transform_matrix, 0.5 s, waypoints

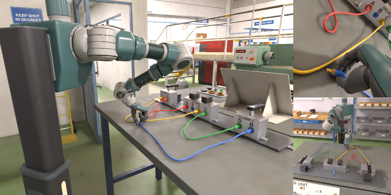R 389 -139 16, -1 2 -100, 78 -63 -2, 7, tips 12 36 124, 23 58 125, 6 58 125, -10 41 58, -21 39 53. Base. Camera -489 -534 415, 90 36 -26, 36 -93 -2
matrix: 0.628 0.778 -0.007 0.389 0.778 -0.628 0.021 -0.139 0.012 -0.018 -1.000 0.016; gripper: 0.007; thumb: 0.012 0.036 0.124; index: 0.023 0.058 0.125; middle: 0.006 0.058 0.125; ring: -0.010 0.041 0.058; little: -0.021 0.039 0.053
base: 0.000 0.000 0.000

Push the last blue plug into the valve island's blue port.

matrix: 0.801 0.594 0.074 0.391 0.590 -0.805 0.071 -0.176 0.101 -0.013 -0.995 0.071; gripper: 0.000; thumb: 0.016 0.053 0.118; index: 0.022 0.049 0.122; middle: 0.006 0.050 0.121; ring: -0.010 0.042 0.056; little: -0.021 0.041 0.051
